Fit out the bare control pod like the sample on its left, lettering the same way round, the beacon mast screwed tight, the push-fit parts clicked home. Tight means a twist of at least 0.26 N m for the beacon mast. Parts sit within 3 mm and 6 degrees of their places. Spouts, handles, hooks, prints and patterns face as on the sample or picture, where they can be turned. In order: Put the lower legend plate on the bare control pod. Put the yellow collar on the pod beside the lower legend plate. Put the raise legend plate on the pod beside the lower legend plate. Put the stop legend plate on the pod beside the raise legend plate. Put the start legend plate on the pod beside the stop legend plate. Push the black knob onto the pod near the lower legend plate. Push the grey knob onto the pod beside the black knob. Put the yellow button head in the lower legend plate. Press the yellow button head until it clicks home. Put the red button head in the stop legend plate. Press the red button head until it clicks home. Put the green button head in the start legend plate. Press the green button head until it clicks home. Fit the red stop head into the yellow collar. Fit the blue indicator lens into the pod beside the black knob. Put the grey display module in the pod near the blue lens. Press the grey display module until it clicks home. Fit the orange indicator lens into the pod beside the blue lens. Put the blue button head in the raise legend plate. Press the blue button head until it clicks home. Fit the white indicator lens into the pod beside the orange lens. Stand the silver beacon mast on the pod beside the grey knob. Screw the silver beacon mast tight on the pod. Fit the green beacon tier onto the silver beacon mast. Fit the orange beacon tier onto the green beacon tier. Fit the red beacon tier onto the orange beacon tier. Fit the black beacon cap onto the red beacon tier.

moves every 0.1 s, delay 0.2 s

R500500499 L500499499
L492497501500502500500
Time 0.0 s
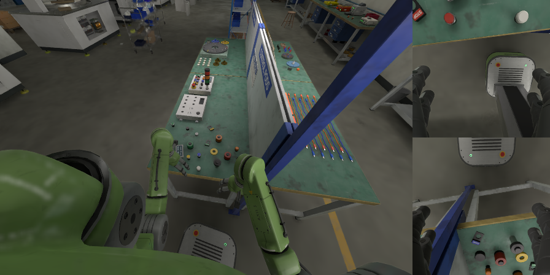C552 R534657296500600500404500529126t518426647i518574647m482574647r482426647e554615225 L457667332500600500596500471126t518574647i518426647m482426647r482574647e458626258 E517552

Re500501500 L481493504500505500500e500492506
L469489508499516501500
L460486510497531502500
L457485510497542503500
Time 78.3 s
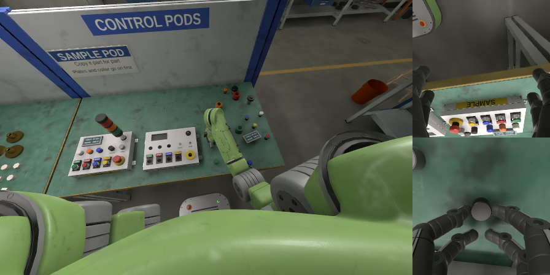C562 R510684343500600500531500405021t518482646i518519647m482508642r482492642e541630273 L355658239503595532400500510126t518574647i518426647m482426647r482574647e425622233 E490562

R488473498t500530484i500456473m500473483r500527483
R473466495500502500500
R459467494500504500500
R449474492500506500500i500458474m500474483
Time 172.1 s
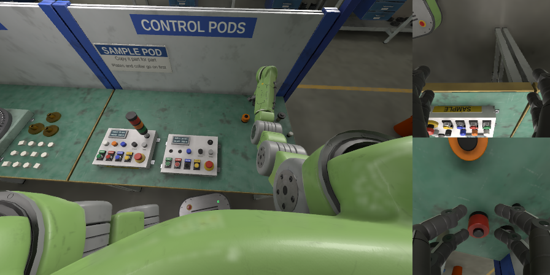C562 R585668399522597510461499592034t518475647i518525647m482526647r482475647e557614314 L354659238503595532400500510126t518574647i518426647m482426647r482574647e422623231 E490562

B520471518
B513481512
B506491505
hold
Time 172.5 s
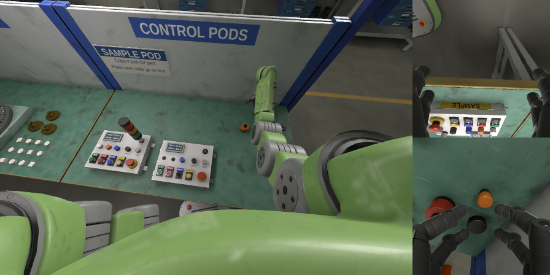C562 R585669399522597510461500592034t518475647i518525647m482526647r482475647e557615315 L354659237503595532400500510126t518574647i518426647m482426647r482574647e423623231 E490562

hold
hold
hold
hold
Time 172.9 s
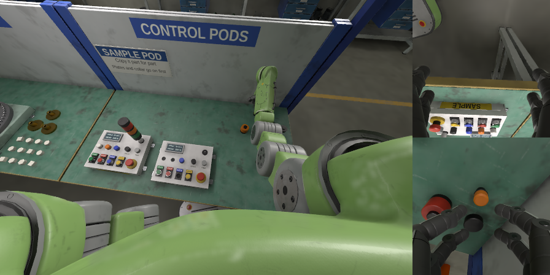C562 R586668399522597510461499592034t518475647i518525647m482526647r482475647e559615318 L355660238503595532400500510126t518574647i518426647m482426647r482574647e425623233 E490562

hold
hold
hold
hold
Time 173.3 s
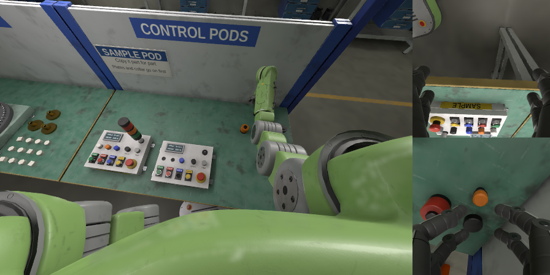C562 R585668399522597510461500592034t518475647i518525647m482526647r482475647e558614317 L355660238503595532400500510126t518574647i518426647m482426647r482574647e424623232 E490562

R502506499
R504515501
R506522501
R506524502500501500500
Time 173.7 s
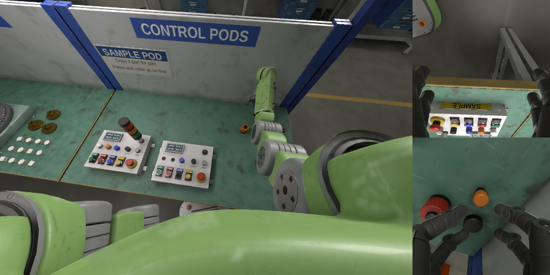C562 R586670400522597510461500592034t518475647i518525647m482526647r482475647e559614318 L355660238503595532400500510126t518574647i518426647m482426647r482574647e425623233 E490562

R506522501
R504515501
R502508499
hold
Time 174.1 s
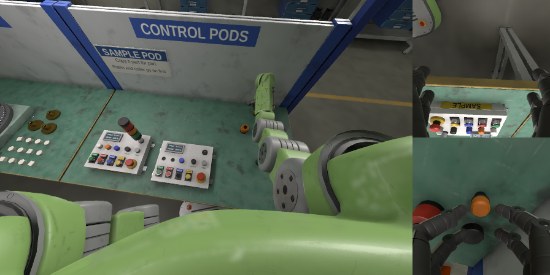C562 R588680400522597509462500592034t518475647i518525647m482526647r482475647e560613319 L355660238503595532400500510126t518574647i518426647m482426647r482574647e425623232 E490562

hold
hold
Rt500503500i500497500m500497500r500503500
R501500499500500499500t500508500i500492500m500492500r500508500
Rt500504500i500498500m500497500r500503500
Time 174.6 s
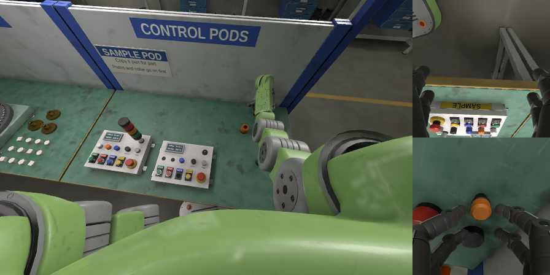C562 R589681401522597509462500592034t518475647i518525647m482526647r482475647e560613319 L355660238503595532400500510126t518574647i518426647m482426647r482574647e425623233 E490562

R501499500t500509497i500486496m500486496r500514496
Rt500521491i500470486m500471486r500530486
Rt500531483i500457473m500459474r500542474
Rt500532482i500457472m500468478
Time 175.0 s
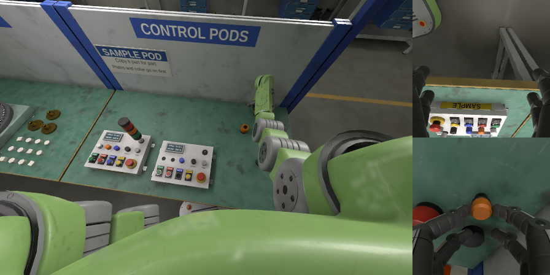C562 R589681401523597509462500592023t518481646i518520646m482519646r482482646e560613319 L355660238503595532400500510126t518574647i518426647m482426647r482574647e425623233 E490562

Rt500533482i500455472m500470481r500529480
R499498498t500532482m500471481
R491491494i500455471
R481484490500499500500i500455471
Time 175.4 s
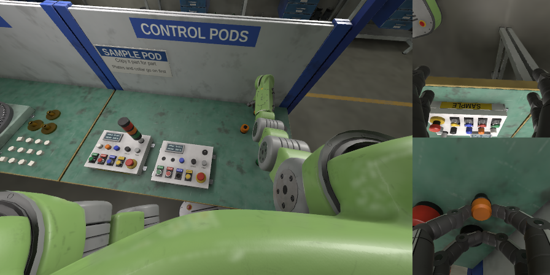C562 R589681401523597509462500592019t518483645i518518645m482505640r482496640e560613319 L355660238503595532400500510126t518574647i518426647m482426647r482574647e425623233 E490562

R464481483500494500500t500531483i500456472m500472481r500529481
R449484476500487500500
R440489471499479500500
R438492470499471500500t500530484i500457473m500473482r500528481
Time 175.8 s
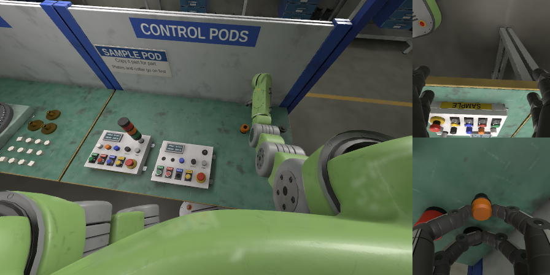C562 R581676397523597510459500591019t518483645i518518646m482505641r482495641e556618314 L355660238503595532400500510126t518574647i518426647m482426647r482574647e425623232 E490562

R438494470499467500500
R439495469499465500500t500529484i500457474m500473483r500527482
R440495468499464501500
R440495467499464501500
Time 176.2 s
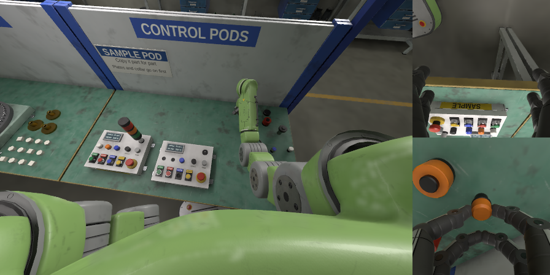C562 R556672386518597518428500570019t518483645i518518646m482505641r482495641e547629299 L355660238503595532400500510126t518574647i518426647m482426647r482574647e425623233 E490562

R441494467499464500500
R441494466499464500500t500529485i500458475m500474483r500526483
R442494464499464501500t500528485
R443494463499464501500i500459475
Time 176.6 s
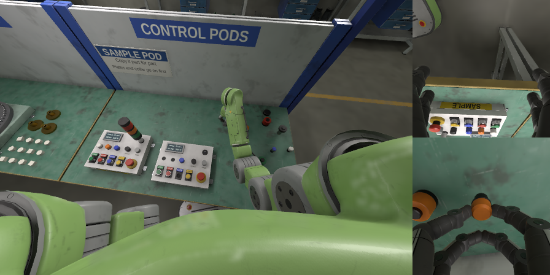C562 R531670372508597524404501526019t518483645i518518646m482505641r482495641e542634286 L355660238503595532400500510126t518574647i518426647m482426647r482574647e425623233 E490562

R444494462499464500500
R444493462499464500500
R445493461499464501500
R445493460499464501500
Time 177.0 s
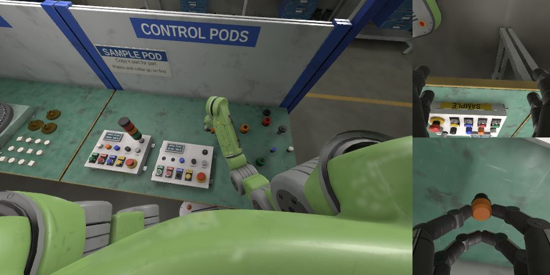C562 R507667357496597524403501476019t518483645i518518646m482505641r482495641e539635277 L355660239503595532400500510126t518574647i518426647m482426647r482574647e425623233 E490562

R446493459499464501500
R446493458499464501500
R447493458499465501500
R448494457499468501500
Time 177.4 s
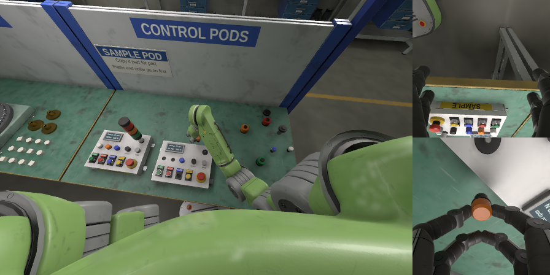C562 R484664341485597518427501432019t518483645i518518646m482505641r482495641e535635274 L355660239503595532400500510126t518574647i518426647m482426647r482574647e425623233 E490562

R449497457500475501500
R453501458500483501500
R465509468499491501500
R479514480
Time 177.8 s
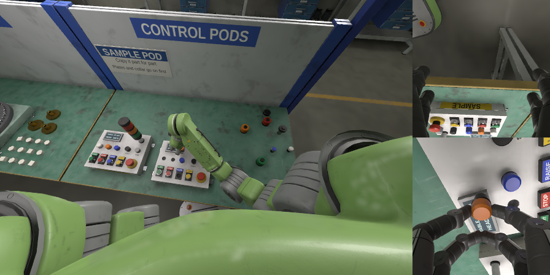C562 R462662323479597510462501407019t518483645i518518646m482505641r482495641e529633272 L355660239503595532400500510126t518574647i518426647m482426647r482574647e425623233 E490562

R491512491
hold
hold
R501499499
